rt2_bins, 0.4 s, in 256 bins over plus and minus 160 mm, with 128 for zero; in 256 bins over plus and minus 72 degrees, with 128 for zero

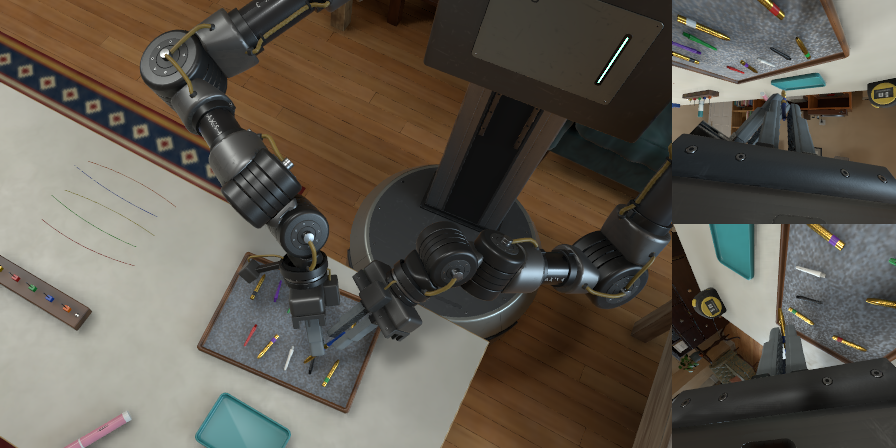R 586 -150 88, 48 39 -79, -73 -32 -60, 6. L 564 -123 101, 68 -47 -57, 65 74 16, 11. Camera 826 -57 1033, -42 -14 -90, -41 91 5

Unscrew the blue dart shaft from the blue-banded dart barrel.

0 128 128 128 128 128 128 255 128 128 127 198 105 67 230
